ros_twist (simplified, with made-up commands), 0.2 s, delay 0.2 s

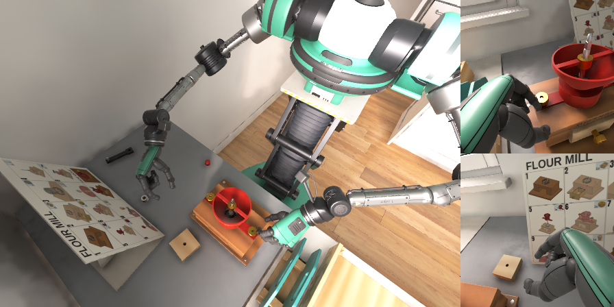R 597 -223 143, 12 70 -70, 99 -17 0, 23, tips 15 20 124, 15 73 125, 6 43 74, -10 40 66, -21 39 60. L 494 73 107, 5 -51 -86, -99 6 -9, 17, tips 15 -20 124, 17 -62 123, 7 -44 74, -10 -40 66, -21 -39 60. Base. Camera 733 87 775, -48 -30 -82, -59 81 5

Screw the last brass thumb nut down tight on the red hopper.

right_twist: {linear: {x: 0.000, y: 0.000, z: 0.000}, angular: {x: 0.00, y: 0.00, z: 0.00}}
right_gripper: {position: 0.023}
right_thumb: {thumb_x: 0.000, thumb_y: 0.000, thumb_z: 0.000}
right_index: {index_x: 0.000, index_y: 0.000, index_z: 0.000}
right_middle: {middle_x: 0.000, middle_y: 0.000, middle_z: 0.000}
right_ring: {ring_x: 0.000, ring_y: 0.000, ring_z: 0.000}
right_little: {little_x: 0.000, little_y: 0.000, little_z: 0.000}
left_twist: {linear: {x: 0.033, y: -0.043, z: 0.000}, angular: {x: 0.00, y: 0.00, z: 0.00}}
left_gripper: {position: 0.025}
left_thumb: {thumb_x: 0.000, thumb_y: 0.000, thumb_z: 0.000}
left_index: {index_x: 0.003, index_y: 0.026, index_z: -0.002}
left_middle: {middle_x: 0.000, middle_y: 0.000, middle_z: 0.000}
left_ring: {ring_x: 0.000, ring_y: 0.000, ring_z: 0.000}
left_little: {little_x: 0.000, little_y: 0.000, little_z: 0.000}
cmd_vel: {linear: {x: 0.003, y: 0.002}, angular: {z: 0.00}}
